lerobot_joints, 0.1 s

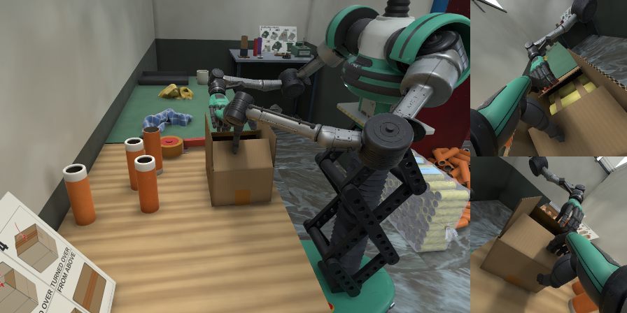R joints 32 27 -19 77 92 -86 -77, 486 -132 153, 0 39 -92, -1 92 39, 58, tips 15 11 125, 21 84 125, 4 84 126, -13 83 122, -27 85 109. L joints 52 36 -54 85 106 -62 -62, 487 29 198, 1 -34 -94, -1 94 -34, 96, tips 14 16 121, 21 -105 124, 4 -106 126, -13 -107 122, -28 -104 102. Torso joints 350. Base. Camera 641 912 599, -16 -87 -47, -99 17 4
{"right_j1.pos": 32.4, "right_j2.pos": 27.5, "right_j3.pos": -19.0, "right_j4.pos": 76.9, "right_j5.pos": 92.0, "right_j6.pos": -86.4, "right_j7.pos": -77.0, "right_grip.pos": 61, "right_thumb_x.pos": 15.2, "right_thumb_y.pos": 10.5, "right_thumb_z.pos": 124.5, "right_index_x.pos": 20.6, "right_index_y.pos": 83.8, "right_index_z.pos": 125.4, "right_middle_x.pos": 4.4, "right_middle_y.pos": 83.8, "right_middle_z.pos": 125.7, "right_ring_x.pos": -12.6, "right_ring_y.pos": 83.5, "right_ring_z.pos": 121.8, "right_little_x.pos": -27.2, "right_little_y.pos": 85.3, "right_little_z.pos": 109.1, "left_j1.pos": 52.5, "left_j2.pos": 35.8, "left_j3.pos": -54.3, "left_j4.pos": 85.1, "left_j5.pos": 105.8, "left_j6.pos": -62.5, "left_j7.pos": -61.7, "left_grip.pos": 100, "left_thumb_x.pos": 14.1, "left_thumb_y.pos": 16.3, "left_thumb_z.pos": 121.5, "left_index_x.pos": 21.0, "left_index_y.pos": -105.5, "left_index_z.pos": 124.3, "left_middle_x.pos": 4.1, "left_middle_y.pos": -106.4, "left_middle_z.pos": 125.6, "left_ring_x.pos": -12.7, "left_ring_y.pos": -106.6, "left_ring_z.pos": 121.8, "left_little_x.pos": -27.7, "left_little_y.pos": -104.1, "left_little_z.pos": 102.3, "t1.pos": 350.2, "forward.pos": 0.0, "left.pos": 0.0, "turn_left.pos": 0.0}

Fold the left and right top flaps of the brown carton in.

{"right_j1.pos": 32.0, "right_j2.pos": 26.8, "right_j3.pos": -19.6, "right_j4.pos": 75.4, "right_j5.pos": 91.2, "right_j6.pos": -85.6, "right_j7.pos": -78.6, "right_grip.pos": 61, "right_thumb_x.pos": 15.4, "right_thumb_y.pos": 10.3, "right_thumb_z.pos": 124.5, "right_index_x.pos": 21.6, "right_index_y.pos": 83.8, "right_index_z.pos": 125.5, "right_middle_x.pos": 4.4, "right_middle_y.pos": 82.8, "right_middle_z.pos": 125.7, "right_ring_x.pos": -12.7, "right_ring_y.pos": 83.9, "right_ring_z.pos": 121.8, "right_little_x.pos": -27.1, "right_little_y.pos": 85.7, "right_little_z.pos": 109.1, "left_j1.pos": 55.4, "left_j2.pos": 32.5, "left_j3.pos": -59.2, "left_j4.pos": 83.4, "left_j5.pos": 99.0, "left_j6.pos": -62.3, "left_j7.pos": -56.7, "left_grip.pos": 95, "left_thumb_x.pos": 15.8, "left_thumb_y.pos": 7.7, "left_thumb_z.pos": 124.9, "left_index_x.pos": 21.0, "left_index_y.pos": -105.5, "left_index_z.pos": 124.4, "left_middle_x.pos": 4.1, "left_middle_y.pos": -105.9, "left_middle_z.pos": 125.5, "left_ring_x.pos": -12.2, "left_ring_y.pos": -106.4, "left_ring_z.pos": 121.8, "left_little_x.pos": -27.6, "left_little_y.pos": -104.5, "left_little_z.pos": 102.4, "t1.pos": 349.9, "forward.pos": 0.0, "left.pos": -0.1, "turn_left.pos": 0.0}
